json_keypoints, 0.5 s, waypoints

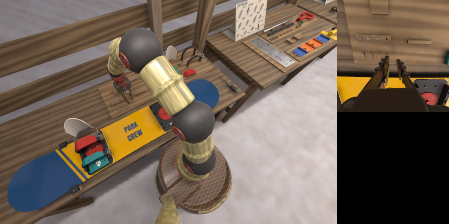R 621 60 78, 0 -1 -100, -1 -100 1, 22. Base. Camera 31 154 867, 38 -28 -88, -59 -81 0
{"arm": {"points": [621.8, 60.8, 198.0, 621.7, 80.9, 77.8, 621.3, 38.9, 78.1]}, "base": [0.0, 0.0, 0.000]}

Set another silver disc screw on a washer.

{"arm": {"points": [696.8, 110.1, 175.2, 699.2, 131.1, 55.2, 696.0, 89.4, 55.2]}, "base": [0.7, 0.7, 0.000]}
